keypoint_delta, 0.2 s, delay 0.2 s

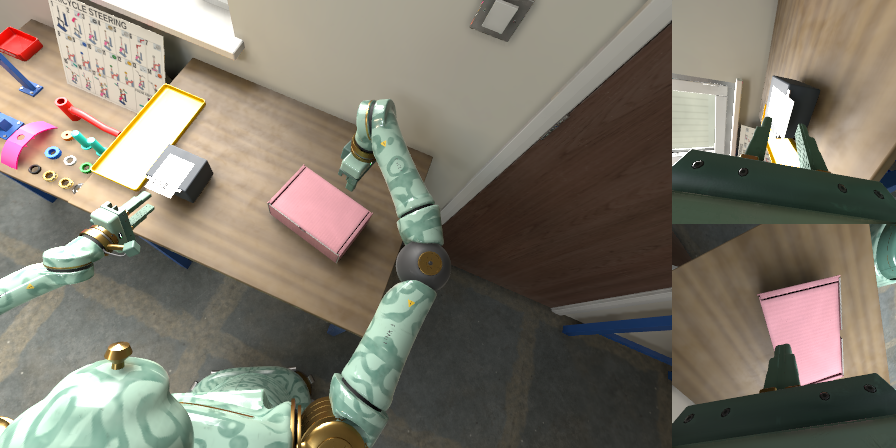R 110 699 384, -10 98 -15, -58 -18 -80, 0. L -392 758 338, 37 38 85, -14 93 -35, 34. Base. Camera 1641, 9 93 37, 99 -10 0

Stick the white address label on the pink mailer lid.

R500500500500500501500500501 L497512502503488508499486503 B500500500
